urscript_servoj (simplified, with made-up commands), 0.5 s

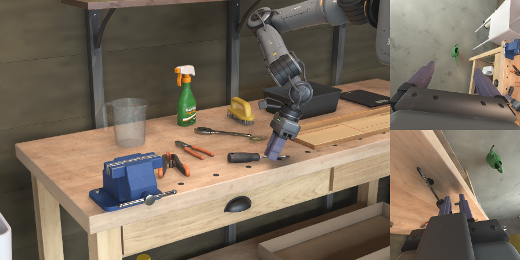R joints 45 72 -86 136 -61 -59 -18, 298 -312 36, 37 -14 -92, 37 93 0, 22. L joints 27 103 -5 140 -65 3 -32, 410 349 364, 56 -15 -81, 3 -98 20, 94. Torso joints 518. Base. Camera 1374 958 653, -51 -80 -31, -84 54 0
right: servoj([0.7894, 1.2515, -1.5055, 2.3735, -1.0715, -1.0354, -0.3116])
right: rq_move(196)
left: servoj([0.4639, 1.7898, -0.0875, 2.4468, -1.1404, 0.0598, -0.5549])
left: rq_move(0)
set_torso([0.518])
set_base([0.000, 0.000, 0.0000])

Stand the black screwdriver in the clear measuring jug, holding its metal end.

right: servoj([0.6977, 1.4285, -1.5331, 2.4654, -0.8878, -0.9665, -0.4701])
right: rq_move(168)
left: servoj([0.4613, 1.7900, -0.0845, 2.4435, -1.1407, 0.0604, -0.5577])
